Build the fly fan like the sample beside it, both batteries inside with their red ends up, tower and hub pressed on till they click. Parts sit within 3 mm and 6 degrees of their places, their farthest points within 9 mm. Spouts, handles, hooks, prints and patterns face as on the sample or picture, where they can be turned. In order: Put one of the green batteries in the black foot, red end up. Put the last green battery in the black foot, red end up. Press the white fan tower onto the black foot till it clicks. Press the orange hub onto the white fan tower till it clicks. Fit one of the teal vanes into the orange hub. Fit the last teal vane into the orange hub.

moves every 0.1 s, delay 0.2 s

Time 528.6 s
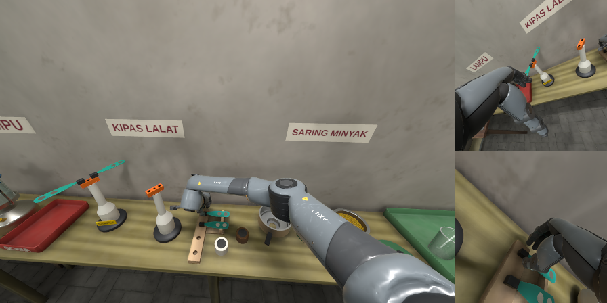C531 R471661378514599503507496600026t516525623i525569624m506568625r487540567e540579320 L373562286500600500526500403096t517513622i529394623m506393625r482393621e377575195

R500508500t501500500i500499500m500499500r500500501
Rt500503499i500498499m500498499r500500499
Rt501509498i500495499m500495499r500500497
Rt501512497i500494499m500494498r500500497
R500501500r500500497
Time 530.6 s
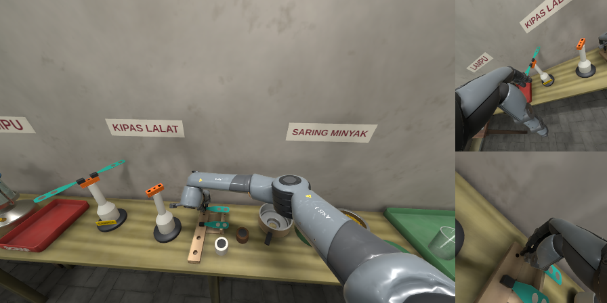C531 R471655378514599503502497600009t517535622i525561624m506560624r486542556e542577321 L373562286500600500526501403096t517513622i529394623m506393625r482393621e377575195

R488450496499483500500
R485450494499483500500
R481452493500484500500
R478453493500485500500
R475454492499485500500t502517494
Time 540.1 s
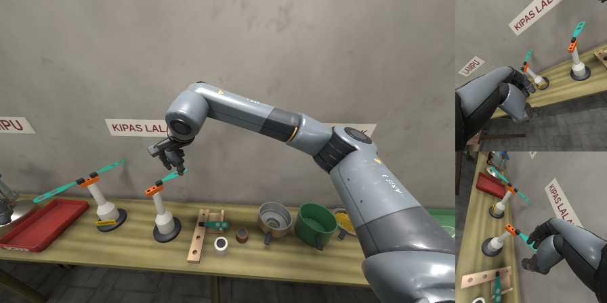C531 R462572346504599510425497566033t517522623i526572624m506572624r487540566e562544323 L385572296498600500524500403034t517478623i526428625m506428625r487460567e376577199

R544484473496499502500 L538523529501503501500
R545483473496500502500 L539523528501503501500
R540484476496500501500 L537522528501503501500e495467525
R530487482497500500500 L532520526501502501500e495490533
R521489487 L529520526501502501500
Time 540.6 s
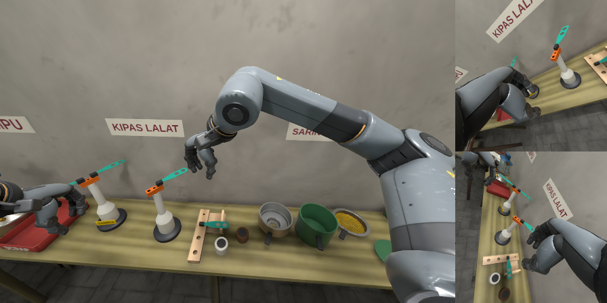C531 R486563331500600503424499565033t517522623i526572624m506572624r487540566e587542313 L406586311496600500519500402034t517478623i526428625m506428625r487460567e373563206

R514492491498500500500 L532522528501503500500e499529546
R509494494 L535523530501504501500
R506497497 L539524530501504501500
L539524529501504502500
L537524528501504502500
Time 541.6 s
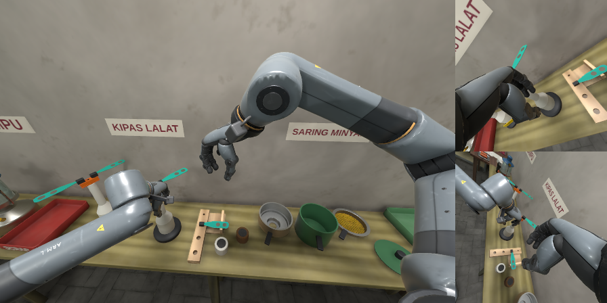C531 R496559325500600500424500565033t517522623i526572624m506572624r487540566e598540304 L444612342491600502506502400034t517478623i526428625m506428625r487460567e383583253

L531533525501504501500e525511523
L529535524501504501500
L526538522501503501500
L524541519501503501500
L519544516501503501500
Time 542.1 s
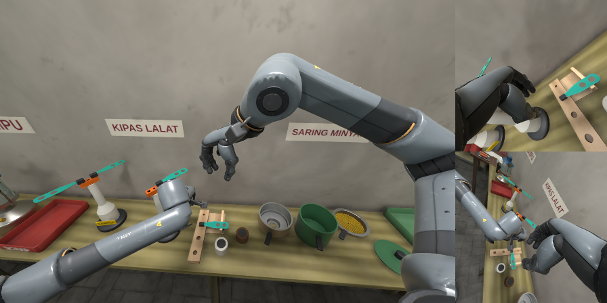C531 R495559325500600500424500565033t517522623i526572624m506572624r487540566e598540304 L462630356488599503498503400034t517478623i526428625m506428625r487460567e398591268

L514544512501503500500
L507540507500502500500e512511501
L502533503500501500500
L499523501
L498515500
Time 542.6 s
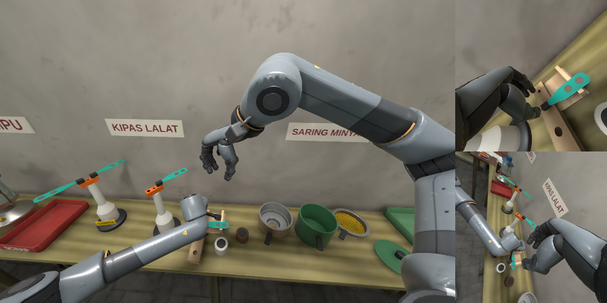C531 R495559325500600500424500565033t517522623i526572624m506572624r487540566e598540304 L471653363486599504493503400034t517478623i526428625m506428625r487460567e410598273

L499507499
hold
L500500500
hold
hold
Lm500501500
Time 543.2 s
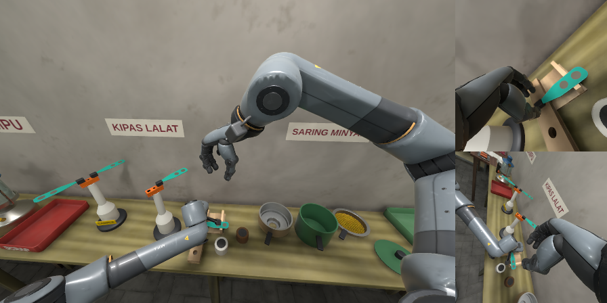C531 R495559325500600500424500565033t517522623i526572624m506572624r487540566e598540304 L471658363486599504493503400034t517478623i526428625m506428625r487460567e412601272

L500504499t500496501i500505500m500506500
L499508499
L499512499501500500500t500496500i500505500m500505500
L500514500i500501500m500501500
L500513500t500493498i500503499m500504498r500500499
L500508500t500499500i500502500m500501500r500499500
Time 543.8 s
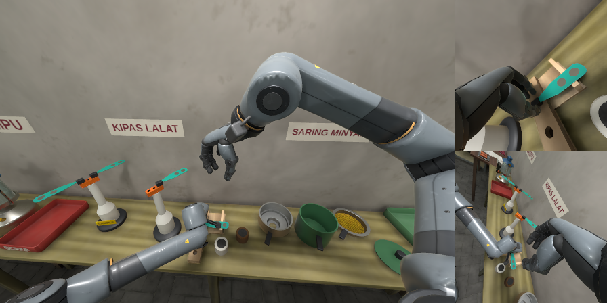C531 R495559325500600500424500565033t517522623i526572624m506572624r487540566e598540304 L471662362486599505493504400024t517474624i525433625m506434625r487460567e412602271

Lt500498500m500502500
Lt501493498i500504499m500504499r500500498
L500501500t501489498i500506499m500506498r500500497
L500501500t501492498m500503499
Lt500494499m500503499r500500497
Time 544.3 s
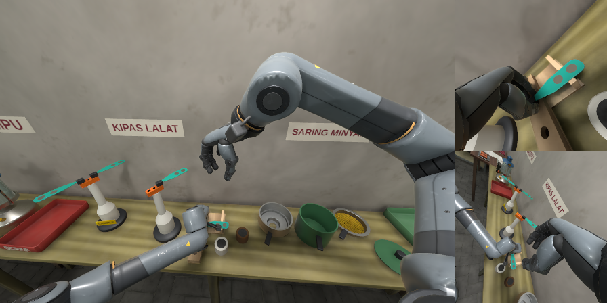C531 R495559325500600500424500565033t517522623i526572624m506572624r487540566e598540304 L471665363486599505493504400014t517468622i525437624m506438624r487459566e413603271

L500502500t501486495i499507498m500507497r500500497
R500500500 L500504500t503477491i499512496m500512495
Lt503477490r500500497
Lt503475490i499513496m500513495
Li499513495r500499497
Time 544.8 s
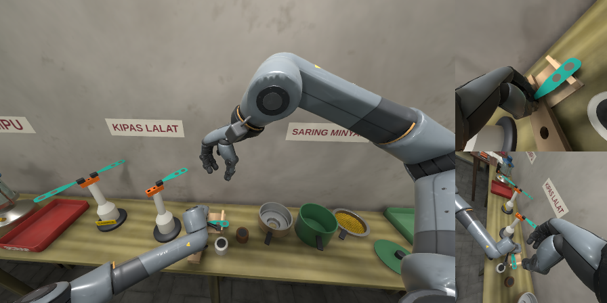C531 R495559325500600500424500565033t517522623i526572624m506572624r487540566e598540304 L471665363486599505493504400009t517465622i525439624m506440623r487459561e414604271

L499503500
L499498500t503475489r500499498
L499492500
L500484500t503477491i499511496m500511495r500499498
L500481500500501500500t502483494i499508497m500509496e493490503
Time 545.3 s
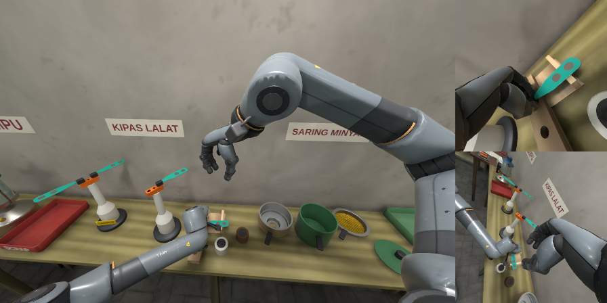C531 R495559325500600500424500565033t517522623i526572624m506572624r487540566e598540304 L471665362486599505493504400008t517465622i525440624m506441624r487458558e413604271

L500484500500505500500r500499499
L500489499499510500500
L499488499500514500500
L498485498500516499500
L497483497500517500500
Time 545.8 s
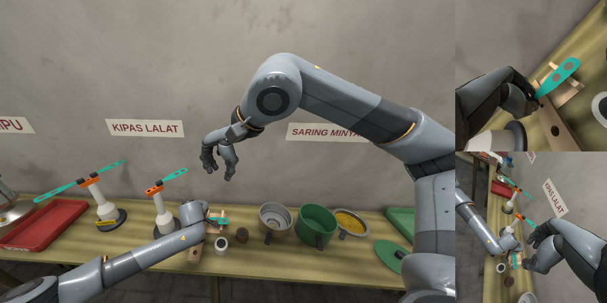C531 R495559325500600500424500565033t517522623i526572624m506572624r487540566e598540304 L471657362487599506482504402009t517466622i525440624m506440624r486457556e409599272

L497481496500518500500
L496481495500518500500
L495481494500518500500t502481493i499509497
L494480494499518499500t502483494
L493480494499518499500t502481493e484473499
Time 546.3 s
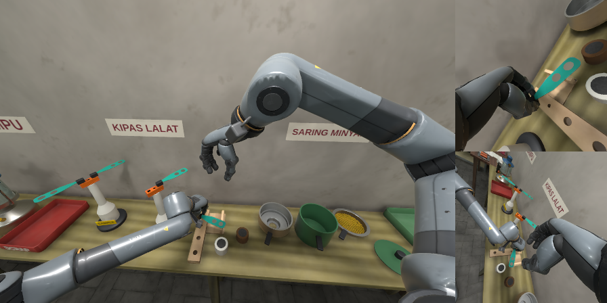C531 R495559325500600500424500565033t517522623i526572624m506572624r487540566e598540304 L469647360489599511451504413009t517466622i525440624m506441624r486457556e400591270

L492480493499518500500t503478491i499511496m500511495e485471499
L491479491499518500500t503476490i499512496m500512495e486472497
L490478491500518500500t503474489i499513495m500513494e487474495
L490479492500518500500t503473489i499514495m500514494e489475495
L489479491499518500500e491478495
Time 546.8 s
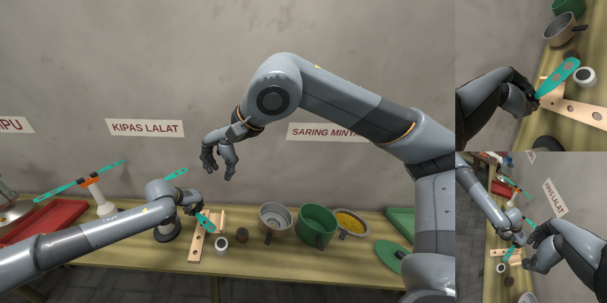C531 R496559325500600500424500565033t517522623i526572624m506572624r487540566e598540304 L465635356494599513424504435009t517465622i525440624m506441624r486457556e391577269

L488478491499518500500e492482494
L487478491500518500500e493484494
L485478491500518500500
L484478492499518500500
L484478492499518500500
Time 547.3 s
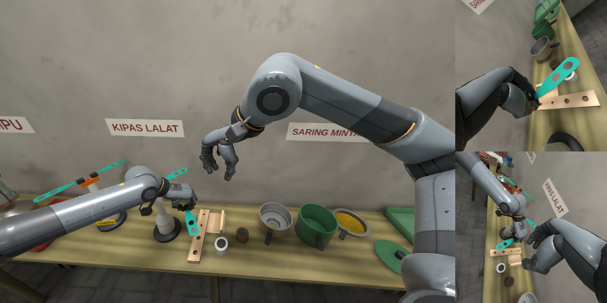C531 R496559325500600500424500565033t517522623i526572624m506572624r487540566e598540304 L459624351499599516407504465008t517465622i525439624m506440624r486457556e386565266

L483478493499518500500
L482478494499518500500
L481477495499518500500
L480478496499518501500
L479479498499519501500
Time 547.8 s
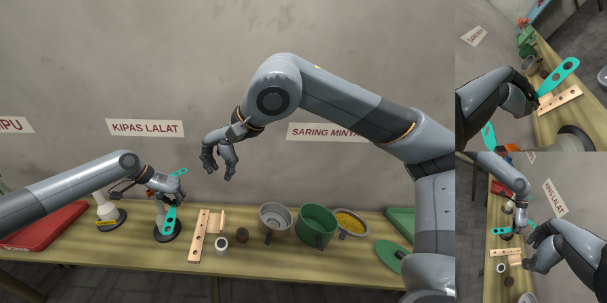C531 R496559325500600500424500565033t517522623i526572624m506572624r487540566e598540304 L450611347504599515400505498008t517465622i525439624m506440624r486457556e385562264

L478479500499519500500
L477480502499518500500
L477481504499518501500e511491515
L476482508499518501500e516489520
L476484511499518501500
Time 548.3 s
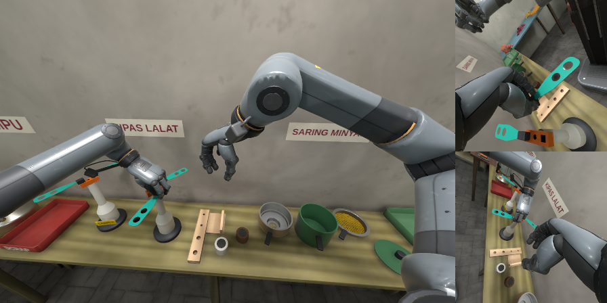C531 R496559325500600500424500565033t517522623i526572624m506572624r487540566e598540304 L438599347509599513406505533008t517465622i525439624m506441624r486457556e387560268

L477488514500517501500
L478492516500517501500
L483500514499515501500
L489507511499511501500
L495511506500506501500
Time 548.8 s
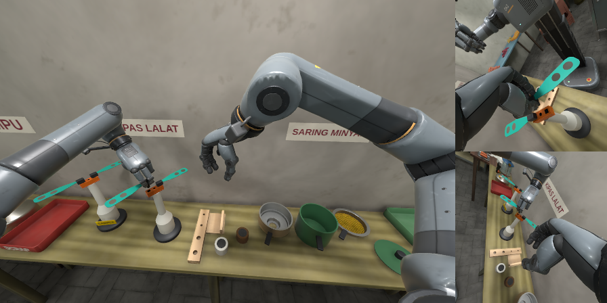C531 R496559325500600500424500565033t517522623i526572624m506572624r487540566e598540304 L426592354513599510422505562008t517465622i525439624m506441624r486457556e399555280

L498511501500502501500
L499508499t503477490i499513495m500513493
L499503499500500501500t502483494i499510497m500511495
hold
hold
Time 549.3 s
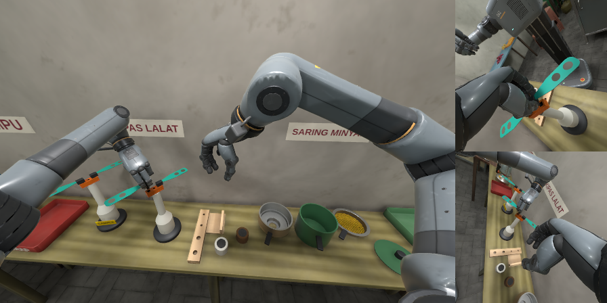C531 R495559325500600500424500565033t517522623i526572624m506572624r487540566e598540304 L424597356513599508427504568008t517465622i525439624m506441624r486457556e407555285

Lt502482493m500510495
hold
hold
L501501499499504500500e507494503
L501501499499507499500e511492505
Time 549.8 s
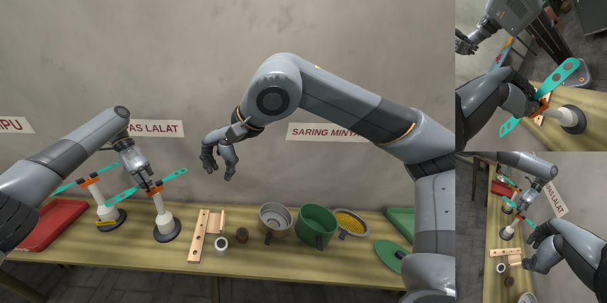C531 R495559325500600500424500565033t517522623i526572624m506572624r487540566e598540304 L424597356513599508427504568009t518466623i525440624m506441624r486457556e407555285

L501501500499506499500e511491504
Re499501501 L501501500499504500500
L501502499e504496502
L500505499
L499506500
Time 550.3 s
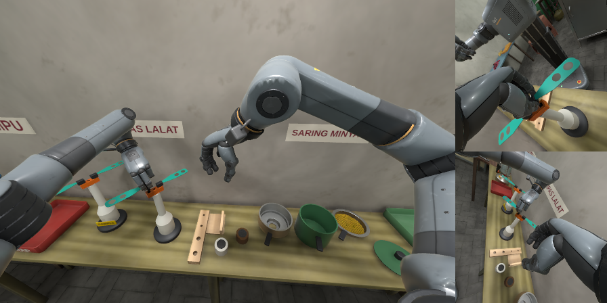C531 R495559325500600500424500565033t517522623i526572624m506572624r487540566e598540304 L424598356514599505433506574009t518466623i525440624m506441624r486457556e411553288

L499509500
L500511500
L501514500t501480492i499510496
L500516500t502477491i499512496m500511496
L500518501t502474489i499513495m500512495
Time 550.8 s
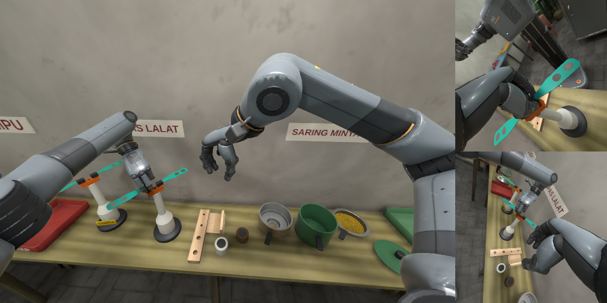C531 R495559325500600500424500565033t517522623i526572624m506572624r487540566e598541305 L424601356514599506433505574009t518466623i525440624m506441623r486457556e411553288

L501518503t503473489i499514495m500513495
L502517503m500513494
R501501504
L503515504
L503511504
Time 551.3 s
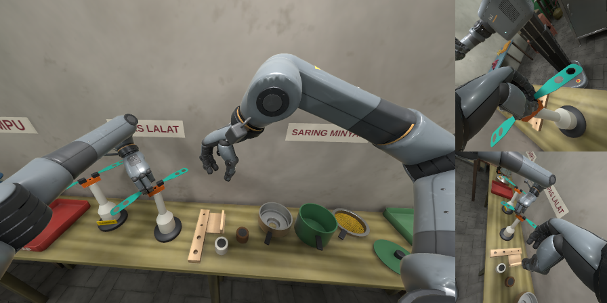C531 R496559325500600500424500565033t517522623i526572624m506572624r487540566e598541306 L424603356514599506433505574008t517465622i525440624m506442623r486457556e411555289

L502505503
L502504503
hold
R500500501 L502503501
L501503501
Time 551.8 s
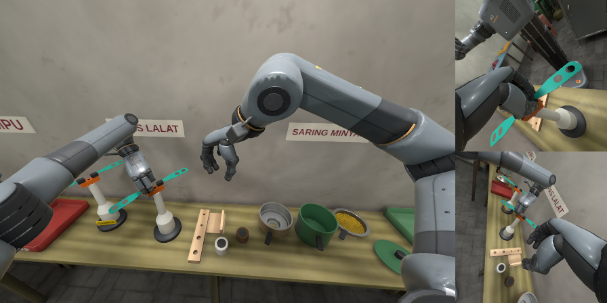C531 R496559325500600500424500565033t517522623i526572624m506572624r487540566e598541304 L424603356514599505433505574008t518465622i525440624m506441624r486457556e411554288

hold
hold
L502504501t502480492i499511496m500510495
Lt501493498i500504499m500504499
Lt500501500i500499500m500499500
Lt500501500
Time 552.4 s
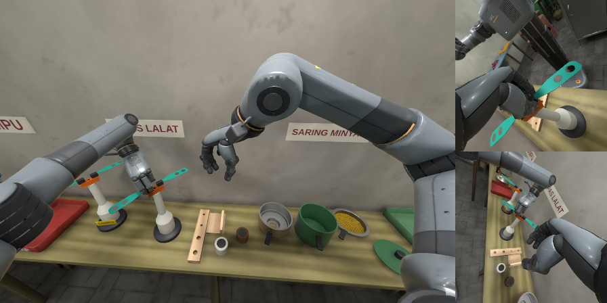C531 R496559325500600500424500565033t517522623i526572624m506572624r487540566e598541304 L424603356514599505433505574008t518465622i525440624m506441624r486457556e411555288

Lt500501500i500498500m500498500
R500500501 L501501501t500502500i500498500m500498500
L500495500t500505500i501494500m500493500r500501502
L500490499t499511500i501491500m500490500r500501505
L500486499t499509500r500501505
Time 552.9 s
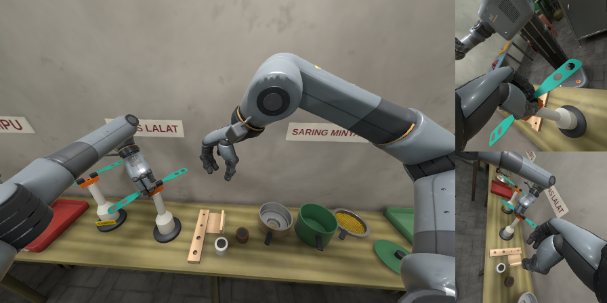C531 R496559325500600500424500565033t517522623i526572624m506572624r487540566e598541304 L424604356514599505433506574014t518468623i525437624m506439624r486457556e411555288

L500484500r500501505
L500481500501498500500t500502500r500501505
L500480500501496501500t500500501r500501505e493488495
L500487499500495501500t500500501m500499500e494490495
L500496499500495501500
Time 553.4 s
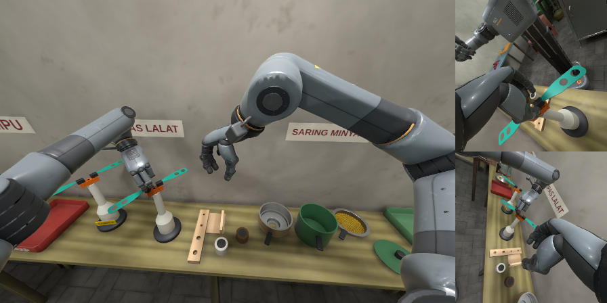C531 R496559325500600500424500565033t517522623i526572624m506572624r487540566e598541304 L424596356514599506433505574033t517478623i526428625m506429624r487459563e410552287

L500503500500497500500
L500507500
L500506500
hold
hold
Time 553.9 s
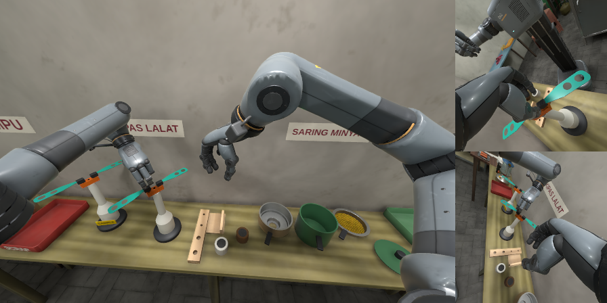C531 R496559325500600500424500565033t517522623i526572624m506572624r487540566e598541304 L425594356513599507428504569034t517478624i526428625m506428624r487459566e408550286

hold
hold
hold
L500504500501502500500t500497500i500502500m500502500
L500508500501504501500t500495500i500504500m500504500
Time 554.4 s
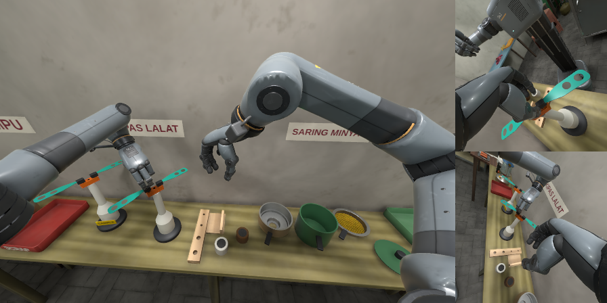C531 R496559325500600500424500565033t517522623i526572624m506572624r487540566e598541304 L424595356513599507428504569034t517478624i526428625m506428624r487459566e408550286

L500511500500504501500t500495500i500504500
L500512500500503500500t500495500i500504500m500504500
L500511500t500499500i500501500m500500501
L500507500t500493498i500503499m500503499r500500499
L500503499t500499500i500502500m500502500r500500501
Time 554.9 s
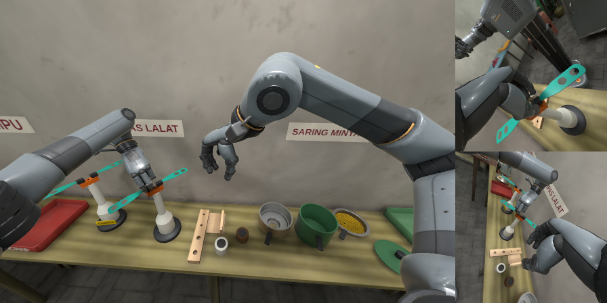C531 R496559325500600500424500565033t517522623i526572624m506572624r487540566e598541304 L424600356513599507432503573023t517472624i525433625m506433624r487459566e409552286

Lt500496499i500502500m500502499r500501500
L500500500t501491498i500504499m500504499r500500498
Lt500502500i500500501m500501500r500500501
Lt500504501i500499501m500500501r500500501
Lt500506501
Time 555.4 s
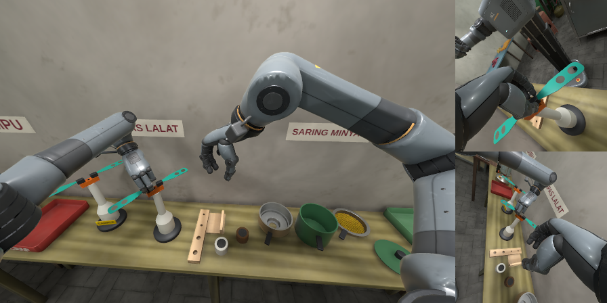C531 R496559325500600500424500565033t517522623i526572624m506572624r487540566e598541304 L424601356512599507432503573013t517466622i525437624m506436623r487460565e409553286

hold
Lt500496500i499506499m500505500
Li499506500
L500501500i499506500m500505500
Lt500496500i500499500m500505500
Lt500496499i500504499m500502499
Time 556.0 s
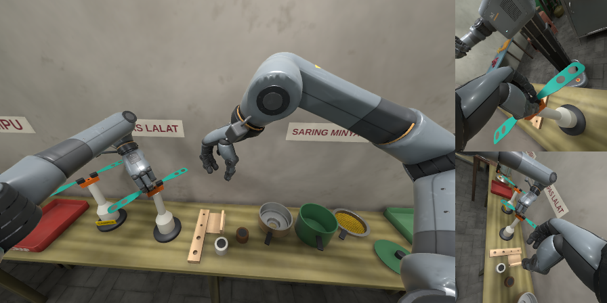C531 R496559325500600500424500565033t517522623i526572624m506572624r487540566e598541304 L424601356512599507432503573013t517469623i525439625m506439625r487460567e409553286

L500500500t501484495i499510497m500507497r500500498
Lt503474489i499516494m500512493r500500497
Lt504471487i499516493m500513493
L500499500t504471487i499517493m500514493r500500497
Lr500500497
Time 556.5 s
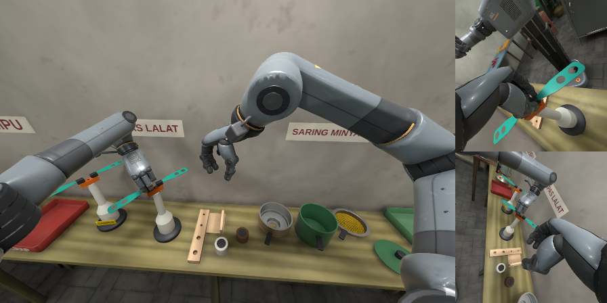C531 R496559325500600500424500565033t517522623i526572624m506572624r487540566e598541304 L425601356512599507432503573009t517466623i525441625m506441624r487460565e409553286

Lr500500497
L500501500500500501500r500500497
L501506502498500502500
L502509503496500503500r500499497
L502512502495500504500
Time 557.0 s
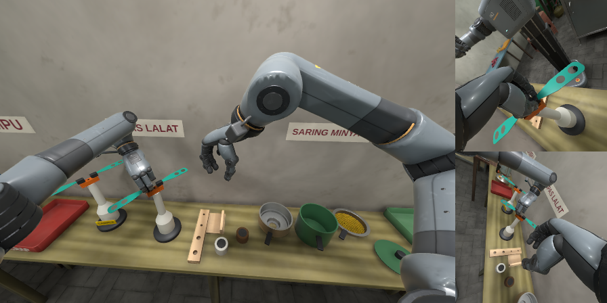C531 R496559325500600500424500565033t517522623i526572624m506572624r487540566e598541304 L424601356512599507432503573008t517465623i525440625m506441624r487460560e409553287

L502513502495500504500e520502509
L501511501496500503500r500499499e520497509
Re500499500 L500511501e515498506
hold
L499508501499500500500
